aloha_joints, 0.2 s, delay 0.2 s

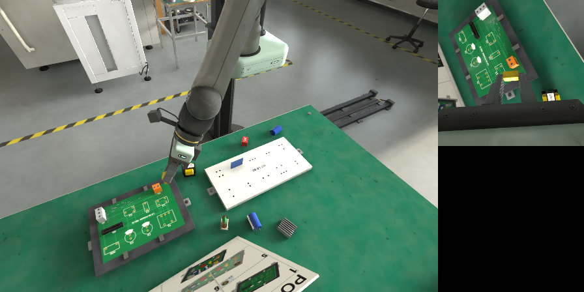R joints 25 51 -24 90 -14 20 -87, 489 -496 94, 6 -53 -85, -89 37 -28, 25. Torso joints 540. Camera 825 -525 578, -57 31 -76, 46 89 2
[0.435, 0.897, -0.412, 1.564, -0.250, 0.341, -1.526, 0.23, 0.540]

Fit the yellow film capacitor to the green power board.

[0.405, 1.005, -0.484, 1.423, -0.386, 0.375, -1.618, 0.00, 0.540]
